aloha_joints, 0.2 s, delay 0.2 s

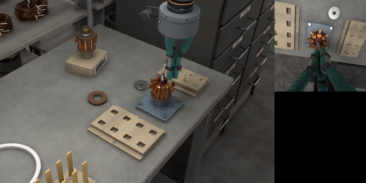R joints -49 51 31 99 -16 58 116, 540 101 122, 0 -1 -100, 73 -69 0, 3. Torso joints 736. Camera 247 849 689, 37 -69 -62, -86 -50 4
[-0.850, 0.890, 0.540, 1.734, -0.282, 1.019, 2.021, 0.02, 0.736]

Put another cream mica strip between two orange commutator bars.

[-0.858, 0.899, 0.563, 1.744, -0.270, 0.979, 2.032, 0.00, 0.736]
